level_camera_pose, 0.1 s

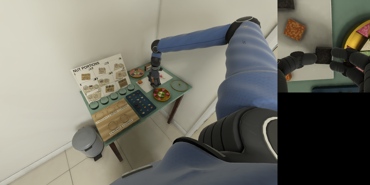R 130 698 738, 0 100 0, 48 0 -88, 27, tips 0 -26 159, 15 24 160, -15 24 161. Base. Camera 1540, 0 74 67, 100 0 0
R533675434500600500548500412027t500500500i500500500m500500500 B500500500

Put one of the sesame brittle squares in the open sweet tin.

R538672430500600500534500406012t500508496i500493497m500493497
